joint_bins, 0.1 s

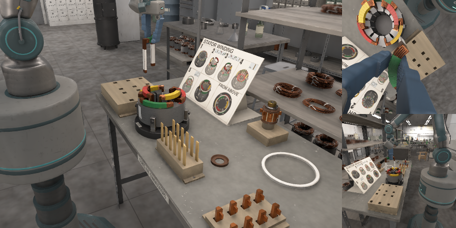R joints 19 12 116 1 53 -32, 447 -144 325, -1 2 -100, -20 98 2, 19. Torso joints 256. Base. Camera -292 -941 567, 65 60 -46, 68 -74 0

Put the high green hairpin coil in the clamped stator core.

131 129 124 127 130 92 0 128 128 128 128
